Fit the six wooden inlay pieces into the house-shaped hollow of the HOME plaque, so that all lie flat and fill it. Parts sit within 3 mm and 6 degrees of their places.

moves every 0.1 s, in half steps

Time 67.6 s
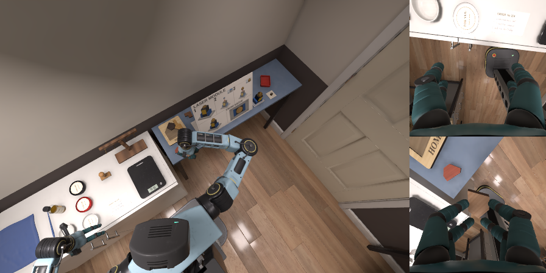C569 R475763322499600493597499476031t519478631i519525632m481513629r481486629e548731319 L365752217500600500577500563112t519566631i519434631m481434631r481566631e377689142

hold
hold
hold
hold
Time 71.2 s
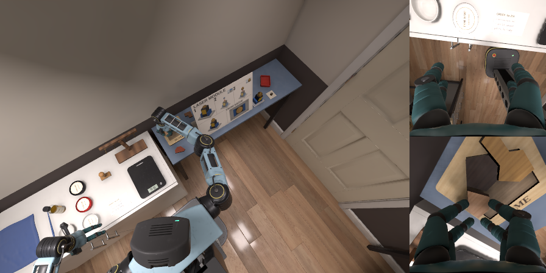C569 R435795367500600493597499477031t519478631i519525632m481513629r481486629e497737325 L365752218500600500577500563112t519566631i519434631m481434631r481566631e377689142

R504516496
R502512502
R502506504
R503500508
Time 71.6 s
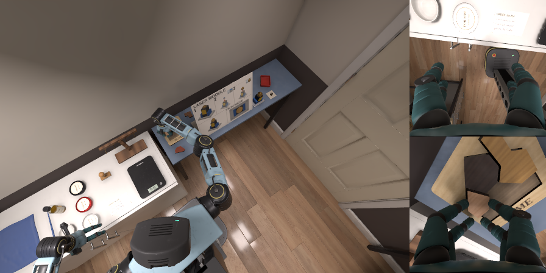C569 R436797367501600493597497477031t519478631i519525632m481513629r481486629e496737324 L365752218500600500577500563112t519566631i519434631m481434631r481566631e377689142

R503500508
R503502506
R502504502
R502504500
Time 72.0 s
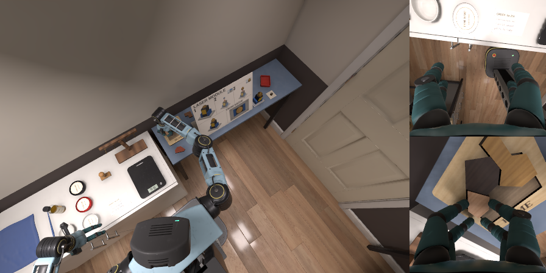C569 R436798368501600493597497477031t519478631i519525632m481513629r481486629e495737324 L365752218500600500577500563112t519566631i519434631m481434631r481566631e377689142

hold
hold
hold
Rt500503499i500494499 Lt500488500i500512500m500512500r500488500
Rt500501500i500501500
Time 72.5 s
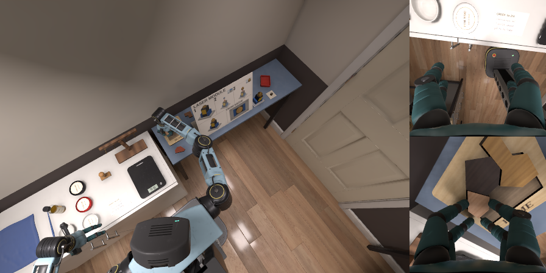C569 R436798368501600494597497477032t519478631i519526632m481513629r481486629e495737324 L365752218500600500577500563111t519563632i519436631m481436631r481564631e377689142

Rt500498500i500502500m500502500r500498500 Lt500489500i500511500m500511500r500489500
Rt500496500i500504500m500505500r500495500 Lt500489499i500511499m500511499r500490499
Rt500492500i500506499m500512501r500489501 Lt500489500i500511500m500511500r500489500
Rt500492500m500513502r500489501 Lt500489500i500511500m500511500r500489500
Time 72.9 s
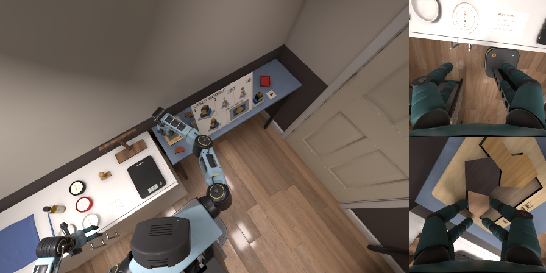C569 R436798368501600494597497477039t519474631i519530632m481517629r481481629e495737324 L365752218500600500577500563080t519547631i519451631m481451631r481549631e377689142

Rt500493500i500500499m500511502r500491502 Lt500488500i500512500m500512500r500488500
Rt500495500r500494501 Lt500488500i500511500m500511500r500489500
Ri500497500 Lt500488500i500511500m500511500r500489500
Rm500502500 Lt500488500i500512500m500512500r500488500
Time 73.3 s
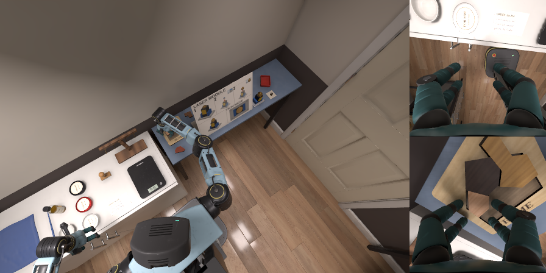C569 R436798368501600494597497477047t519468631i519531631m481527631r481473631e495737324 L365752218500600500577500563056t519534631i519463631m481463631r481538631e377689142

Rt500499500 Lt500495500i500512500m500512500r500488500
Rt500501500 Lt500495500i500505500m500505500r500495500
Lt500499500r500498500
Lt500493499i500509498m500509498r500491498
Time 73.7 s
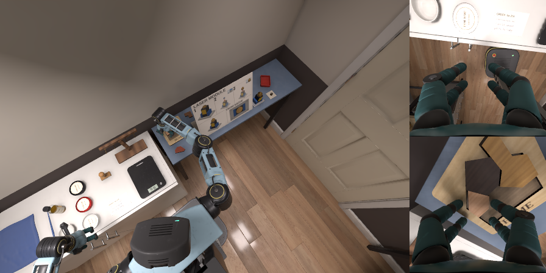C569 R436798368501600494597498477046t519468631i519529631m481529631r481471631e495737324 L365752218500600500577500563036t519525631i519473631m481473631r481527631e377689142

Rt500502500 Lt500499500i500502500m500502500r500498500
Lt500494499i500510498m500510498r500490498
R502488498t500502500 L506504505500492500500t500502500i500499500m500499500r500501500
R502472498t500502500 L509514515500480500500
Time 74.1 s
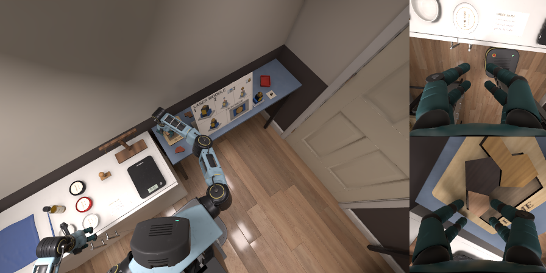C569 R436798368501600494597497477044t519469631i519529631m481529631r481471631e495737324 L365752218500600500577500564025t519521631i519480630m481480630r481520630e377689142

R513448491t500502500 L514524527500466500500i500496501m500496501r500504501
R534428479502504500500t500501500 L517532536500454500500
R562414461502508500500 L519536540500446500500
R589410446502512500500 L520538542502444500500
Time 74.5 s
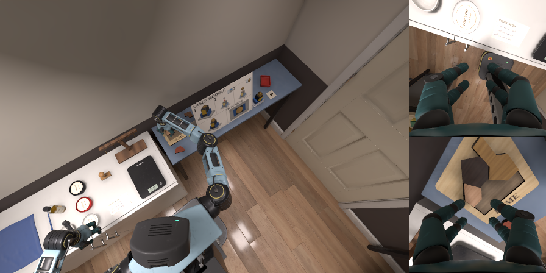C569 R440788366501600495597498475042t519471631i519529631m481529631r481471631e504735326 L367757223500600499560500580032t519524631i519476631m481476631r481524631e371693147

R610412434502516500500 L521536540502446500500
R621420425502518500500 L519534538502450500500
R628424421500518500500 L515526530502460500500
R628428421498518498500 L510516519
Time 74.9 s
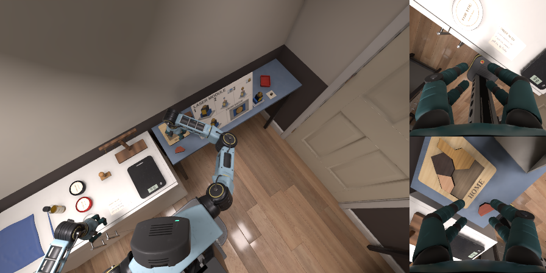C569 R458774354499600498594501466042t519471631i519529631m481529631r481471631e528733327 L370762229500600499535500594032t519524631i519476631m481476631r481524631e366691155

R630428421498518498500
R630428421500518496500
R628430421500518498500
R621434425500516496500
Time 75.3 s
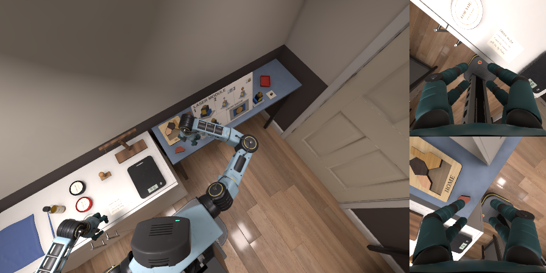C569 R478762342499600500590501457042t519471631i519529631m481529631r481471631e551723320 L371763231500600500531500595032t519524631i519476631m481476631r481524631e366690156

R604444435498516498500
R581458449498512498500
R553472467498508498500
R530484483
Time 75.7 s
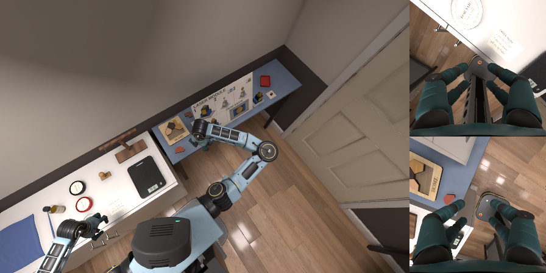C569 R493754333499600501587501450042t519471631i519529631m481529631r481471631e565709308 L371763231500600500531500595032t519524631i519476631m481476631r481524631e366690156

hold
hold
hold
hold
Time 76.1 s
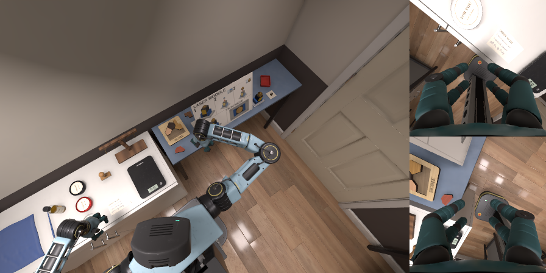C569 R494754332500600500586500450042t519471631i519529631m481529631r481471631e566708307 L371763231500600500531500595032t519524631i519476631m481476631r481524631e366690156

hold
L498498496500498500500
L495498493500496502500
L489496487500494502500e505504486
L486496481502490502500e510510477
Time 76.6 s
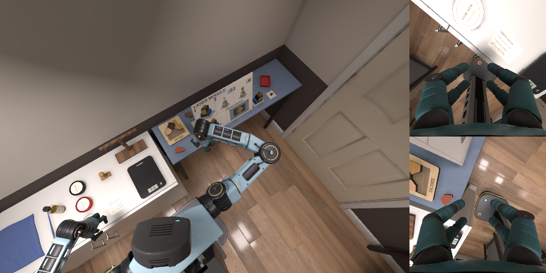C569 R494754332500600500586500450042t519471631i519529631m481529631r481471631e566708307 L370763230500600500529500596032t519524631i519476631m481476631r481524631e366691155

L482496474502488500500
L480496472502486498500
L482498472502484498500e509542465
L488500477502486496500e507548465
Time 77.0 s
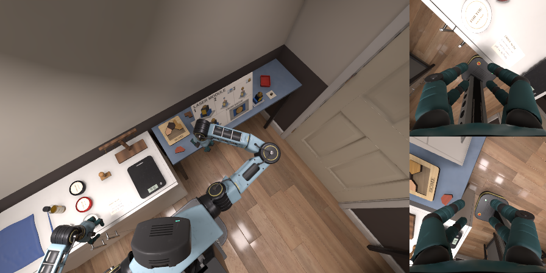C569 R495754332500600500586500450042t519471631i519529631m481529631r481471631e566708307 L367762226500600502522498598032t519524631i519476631m481476631r481524631e368695150

L495504484504488496500e502562474
L501506490505494494500e500562482
L508508499503498494500e493564489
L513508507500504496500e484566505
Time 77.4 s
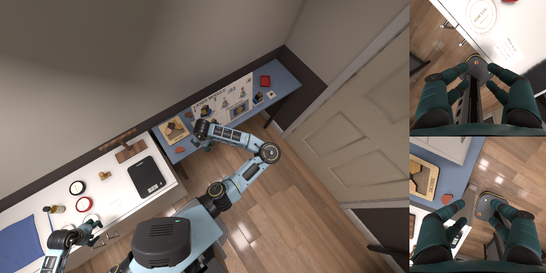C569 R494754332500600500586500450042t519471631i519529631m481529631r481471631e566708307 L366763224503600505517495598032t519524631i519476631m481476631r481524631e369704146

L517506516500508498500e478558516
L518502520498512500500
L518500522498514502500
L516498520496514504500e477534532
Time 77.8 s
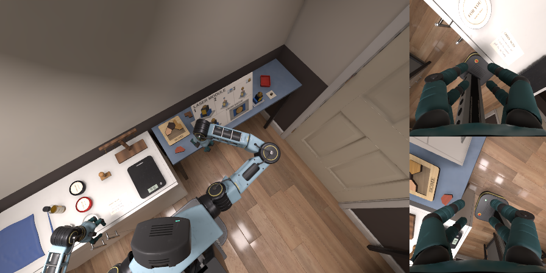C569 R494754332500600500586500450042t519471631i519529631m481529631r481471631e566708307 L369764227504600504522495597032t519524631i519476631m481476631r481524631e366713149

L515496517495514506500
L511496515495512506500
L507496511495510506500e484516527
L503496506e488500519
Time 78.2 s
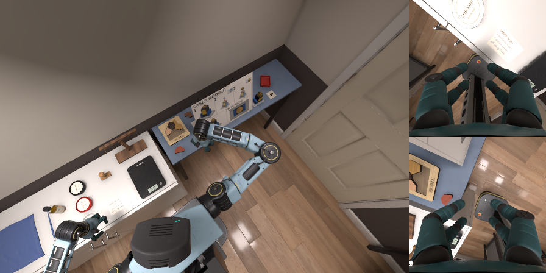C569 R494754332500600500586500450042t519471631i519529631m481529631r481471631e566708307 L371764230502600501529499596032t519524631i519476631m481476631r481524631e363717154

Re500502500 L502496502498504504500e493482509
L502498500
hold
hold
